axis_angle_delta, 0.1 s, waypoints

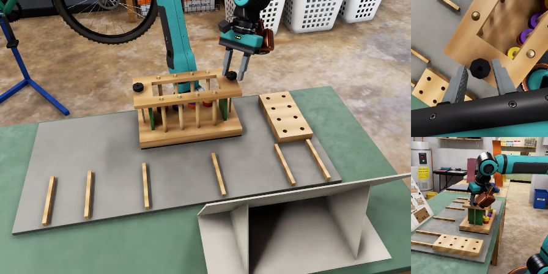R 450 137 186, 31 -22 -92, -58 -81 0, 40. Camera 1290 29 749, -72 2 -70, 4 100 -1

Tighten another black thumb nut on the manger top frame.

position: 0.2 -0.1 0.0; rotation: 0.19 0.45 0.87 27.5
